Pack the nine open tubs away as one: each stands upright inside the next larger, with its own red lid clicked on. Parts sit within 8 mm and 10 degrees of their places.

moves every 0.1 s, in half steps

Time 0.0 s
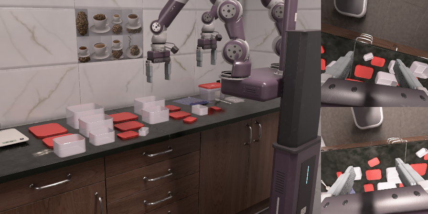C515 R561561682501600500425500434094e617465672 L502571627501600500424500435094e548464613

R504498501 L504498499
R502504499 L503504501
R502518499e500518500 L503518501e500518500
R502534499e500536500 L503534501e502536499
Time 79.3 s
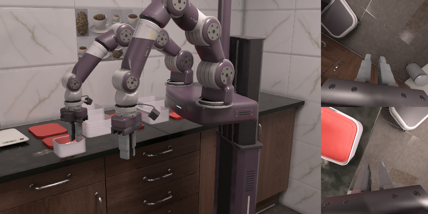C515 R419621573501600501595500468020e464519601 L477606496501600501452501413020e510491519

hold
hold
hold
L501498502
B495498500
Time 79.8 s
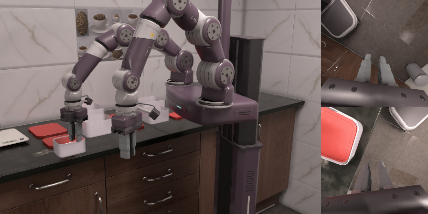C515 R419621573501600501595500468020e464519601 L478606496501600501452501412020e510490519

B487495500
B478492499
L509494507498500501500 B469488499
B460485499
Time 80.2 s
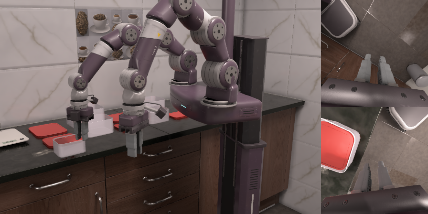C515 R426621578501600501595500468020e471518607 L485606501501600501451501413020e517490525

B452482499
B446480499
B441478499
B437476498
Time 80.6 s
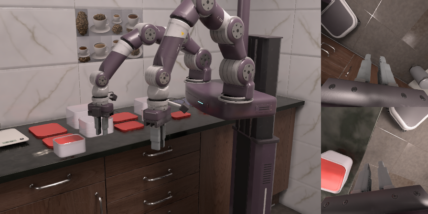C515 R445621593501600501595500468020e490519621 L503606516501600500451501413020e536490539

B435475498
L501496504 B434475499
B434475499
B436476498
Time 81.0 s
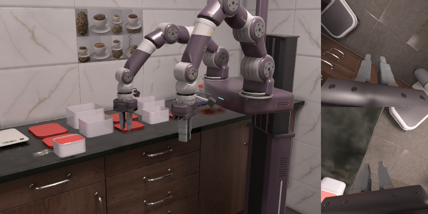C515 R469621612501600501595500467020e514519639 L527605534501600500451501413020e559490556

B439477498
B444479499
B450481499
B457484499
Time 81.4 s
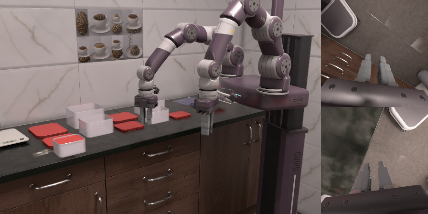C515 R489621627500600501594500467020e534519655 L547605550501600500450500413020e579490572

B465487499
B474490499
B483494499
B492497500
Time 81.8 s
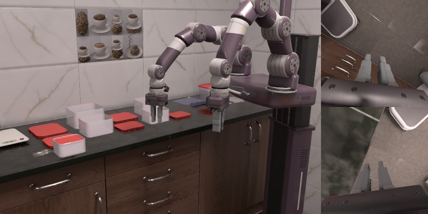C515 R499621635500600501594500467020e544519663 L556605557500600500450500413020e589490579

B498499497
B501500490
B501501480
B500500472
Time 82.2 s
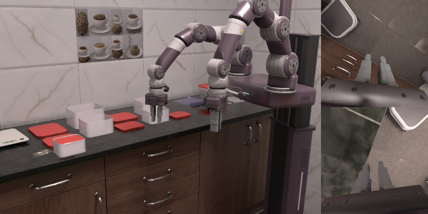C515 R498621639501600501593500464020e545519665 L554606559501600500448501415020e587490581

B500500464
B500500456
B500500449
B500500442
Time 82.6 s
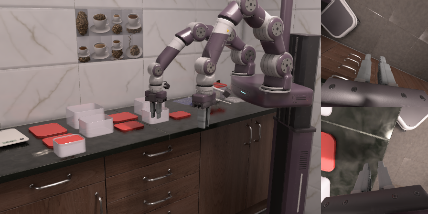C515 R498621656501600501588500453020e547519676 L543605570501600500438501422020e578490587

B500501436
B499501430
B499500427
B500500422
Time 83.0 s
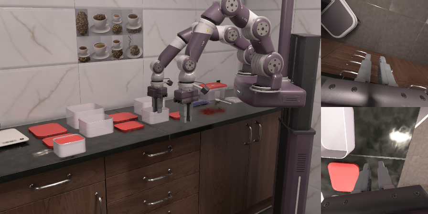C515 R500621682501600501577500436020e552519693 L527606589501600500423501436020e566490599

B500500419
B500500416
B499500416
B499500415
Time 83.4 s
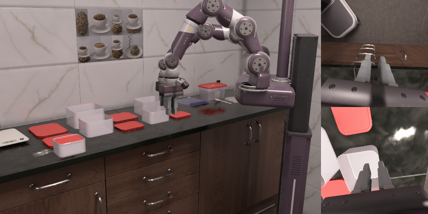C515 R510621714501600500559500419020e563519711 L514606617501600500410501456020e554490617

B500500415
B500501416
B499501419
B499500422
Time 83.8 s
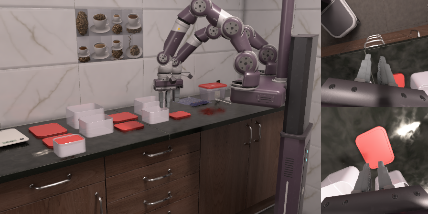C515 R528621742501600500538500407020e579519726 L508606647501600500402501480020e546490637

B500500425
B500500430
B500500435
B500500441
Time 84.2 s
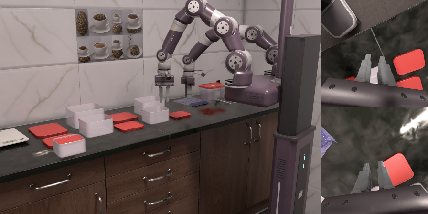C515 R548621761501600500518500402020e595519736 L509605673501600499400501500020e544490656

B500501448
B500500455
B500500464
B499500471
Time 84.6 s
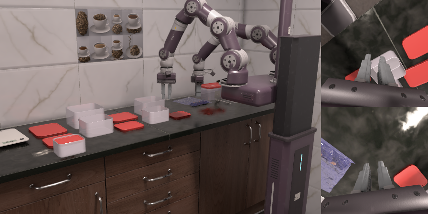C515 R563621772501600500504500400020e606519740 L512605689501600499401501514020e545490667

B499500480
B500500488
hold
hold
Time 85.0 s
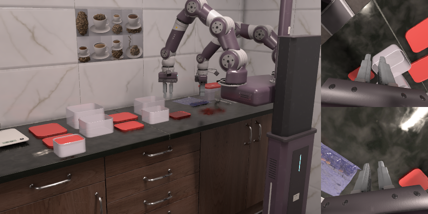C515 R568621774501600500500500400020e609519741 L514605694500600499402501518020e545490671

hold
hold
hold
R497494492500494500500 L503494509500506500500
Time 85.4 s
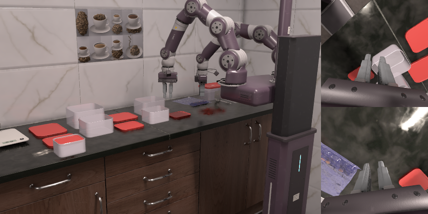C515 R568621774501600500500500400020e609519741 L513605694501600499402501518020e545490671

R490490484500488500500 L503490520500514500500
R481494475500482500500 L503496533500522500500
R474504469500478500500 L504502541500528500500
R470512462500472500500 L505508549500534500500
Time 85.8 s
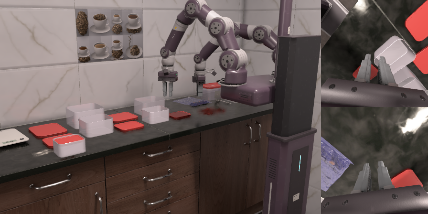C515 R563621769501600500515500401020e607519738 L514605702501600499406501535020e546492674

R463518456501466502500 L505512556501538502500
R462522454499464503500 L505516557503538501500
R464524453498466501500 L505520557502538499500
R462524454501466502500 L504528558502538499500
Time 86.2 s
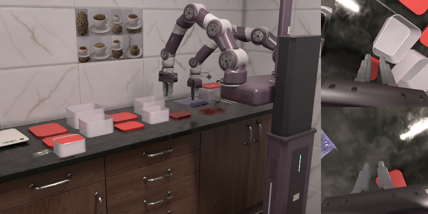C515 R556625761501600500536499407020e601523734 L514609712501600499418501557020e545497682

R463528456501466502500 L504538558500538500500
R470528462499470503500 L504554554501536502500
R476526468498476501500 L504570547503532501500
R483524476500484500500 L504578535503524501500
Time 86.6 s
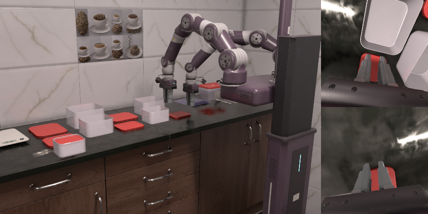C515 R548632752501600499557499418020e597529729 L514622725501600499437501578020e543508691

R490522484501490502500 L503574520503514501500
R495512491 L503562509503506501500
L503546503
R502498499500500500500 L504524499
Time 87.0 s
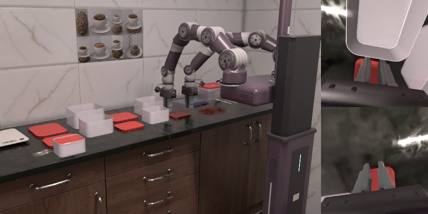C515 R547635750500600500560500420020e595532728 L515635727501600499441501581020e540519696

R504498501 L504506499500500500500
hold
L502498499
hold
hold
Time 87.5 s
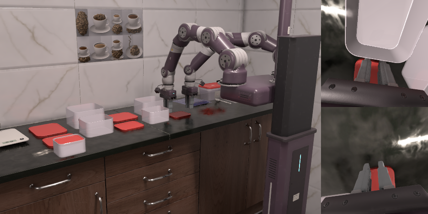C515 R547635750500600500560500420020e595532728 L515635727501600499441501581020e540520697

R502512499 L502512499501500502500
R502524499 L502526499
R502530499 L502532499
R502526499 L502526499
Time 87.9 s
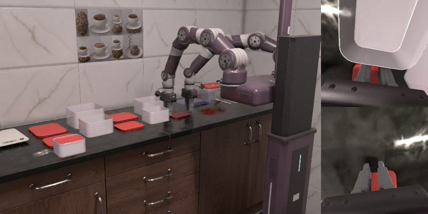C515 R547640750501600500560499420020e594536729 L515640727500600499441501581020e539523698

R504520499 L502518499
R504510499 L504510501
R499504496 L508502504
R493500492 L513498506
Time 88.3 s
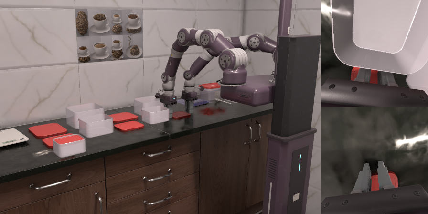C515 R546642750501600500560499420020e594539729 L515643727500600499441501581020e539526698

R490498491499500503500 L513498508504502499500
R493494492498500505500 L513496506505502496500
R492480490 L513480506
R490458491498498505500 L513460506501500497500
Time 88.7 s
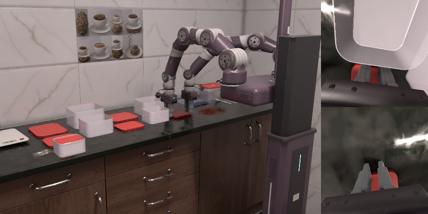C515 R546640750500600499560499420020e594538728 L516640728501600501441500581020e539524698

R490436491 L512440504
R489420487 L511424500
R489412468498500505500 L509416482
R487414445 L507418459
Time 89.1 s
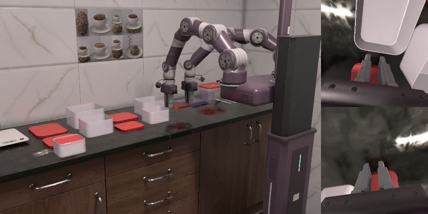C515 R546625746500600499560500420020e596526726 L516625724500600501441500581020e542513694

R484434419 L504438433
R482458400 L502462415
R480478390497500503500 L500484404
R480490390 L500496404501500496500
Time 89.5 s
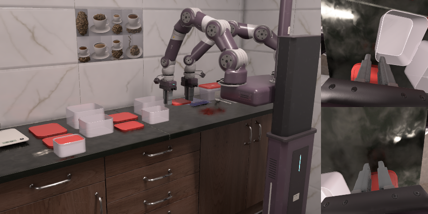C515 R544618727500600500559500419020e596517716 L514618706500600501442499581020e542502682

R481496399 L503500412
R484496412 L506500426501500496500
R486496431 L507500442
R488496447 L509502459
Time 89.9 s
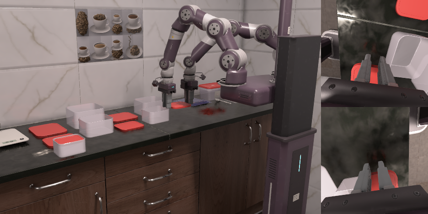C515 R543619712501600500559499419020e595516706 L512618691501600502442499582020e539499673

R488494466 L510500480
hold
L511500502501500496500
hold
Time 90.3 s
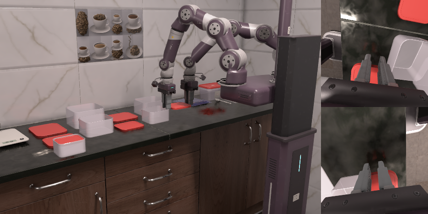C515 R543619710501600499559499419020e595516705 L512619689501600501443500582020e538498672

hold
hold
B501504500
B502510500
L510500503 B503518500
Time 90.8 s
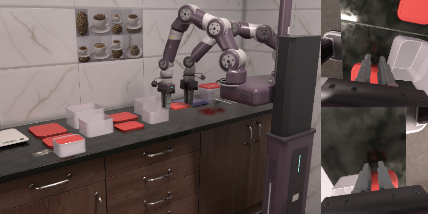C515 R541618710500600499559499419020e593516704 L511618688501600501443500582020e536498671

B503525501
B504533501
B506540501
B507546501
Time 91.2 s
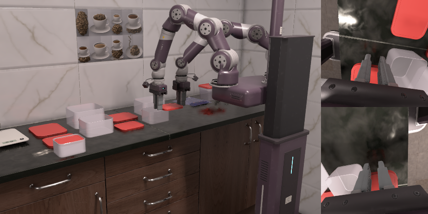C515 R529619703500600499559499419020e581516698 L499618682501600501442500582020e525498665

B508551501
B508556502
B509560502
B510563502
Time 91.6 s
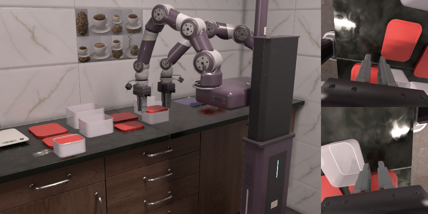C515 R508619692501600499559499419020e560516687 L477619671501600501442500581020e504498654

B510567502
B510568502
B510569502
B510569502
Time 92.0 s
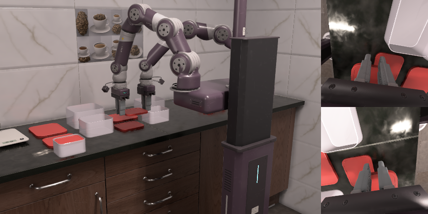C515 R482619679501600499560499420020e534516674 L451619657501600501442500581020e478498640

B510569502
B510567502
B510565502
B509561502
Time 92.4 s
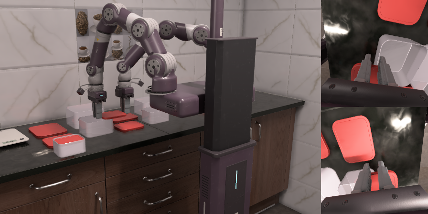C515 R456619665501600499560499420020e508516661 L426619643501600501441500581020e452498626

B509557501
B508553501
B507547501
B506541501
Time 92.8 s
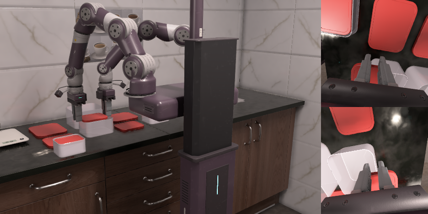C515 R435619654501600499561499420020e488516650 L405619632501600501441500581020e432498616

B505535501
B504528501
B503520501
B502513501
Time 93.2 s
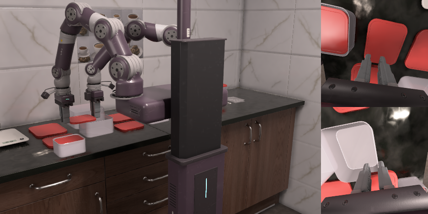C515 R424619648501600500561499421020e477515644 L394619626501600501440500580020e421498610

hold
hold
hold
R491486480 L512490492
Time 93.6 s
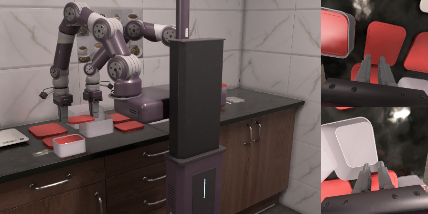C515 R423619648501600499561499421020e476515643 L393618626501600501440500580020e420498609

R485480463 L508486476
R484480442 L508486457
R485484427 L509492442
R484490412 L510498426
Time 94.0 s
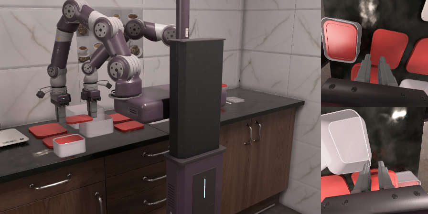C515 R423616639501600500561499421020e476514638 L392616617501600501440499580020e420495603

R482496402 L509504418502498495500
R482500396 L509508412
R483504398 L510510416502500493500
R483506409494498508500 L512514426
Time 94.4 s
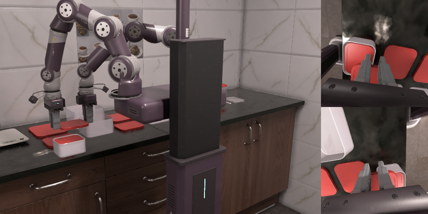C515 R421617620501600501561500420020e475517627 L391617598501600502441499581020e418495591

R483508421 L514516438502498493500
R485510440 L517520458
R487512458 L519522474
R486506473 L518516491
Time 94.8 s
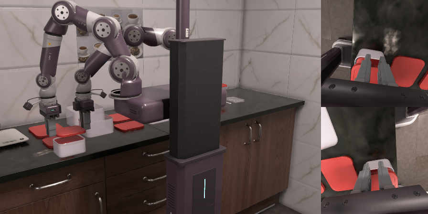C515 R421621609501600500560500420021e474521621 L391621588501600503441499580020e415498584

hold
hold
hold
R487504488496498506500 L518516504504498492500
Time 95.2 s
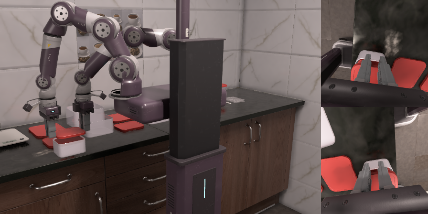C515 R421622609501600500560500420021e474521621 L390622587501600502441499580020e414498584

R485516488497496503500 L518530504503498490500
R485518488 L518530504503498490500
R485514488 L518524504
R488512489 L519522506
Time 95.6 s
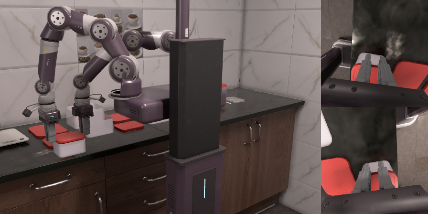C515 R420627608503600500561499421021e472526621 L390627587503600502440500580020e411503584

R490514489 L522522507
R488512489 L521520505
R487508488 L519516506
R487506488 L519516506
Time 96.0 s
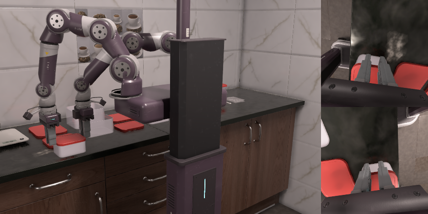C515 R421629609502600500561499421021e472528621 L390629587502600503440499580020e409505584

hold
hold
R488506489
R488502489 L521508505
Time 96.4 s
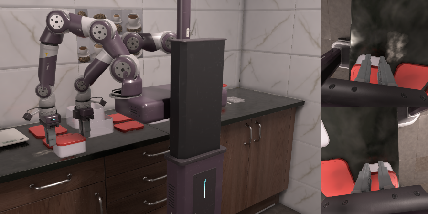C515 R421629608501600501561500421021e472528620 L390630587503600503440500580020e409506584

R488486491 L522490509
R492464496 L526468512
R503436508 L534442524
R516420522 L548428540
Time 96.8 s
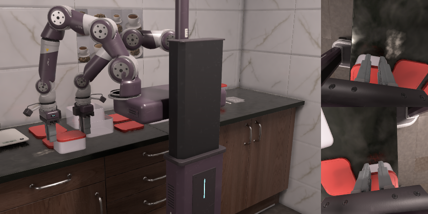C515 R421624610502600501561499421020e474522622 L391624588503600502440500580020e413500585

R532418542 L563428558
R542426557 L573436574
R547440568 L579450585
R552452575 L583460590
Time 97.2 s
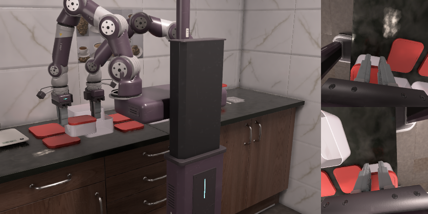C515 R431612621502600500561499421021e482506630 L400612599502600502440500580020e426489593

R555462576 L585470591
R555468578 L586476593
R556474580 L586480595
R557478582 L586484595
